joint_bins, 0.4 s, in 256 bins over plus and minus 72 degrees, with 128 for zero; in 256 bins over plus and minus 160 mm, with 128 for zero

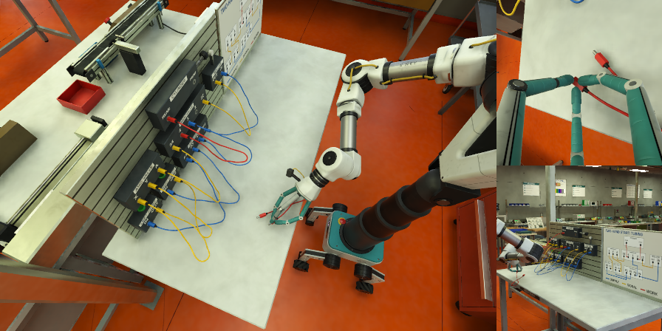R joints 55 20 -103 111 9 -53 -117, 468 225 46, 43 58 -69, -42 -55 -72, 10, tips 0 -16 200, 9 0 196, -9 0 196. Torso joints 476. Base. Camera 492 507 899, 14 -47 -87, -95 -31 2

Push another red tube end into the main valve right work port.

134 134 138 138 134 107 138 17 128 131 127 128 128 128 128 128 128 128 128 128 128
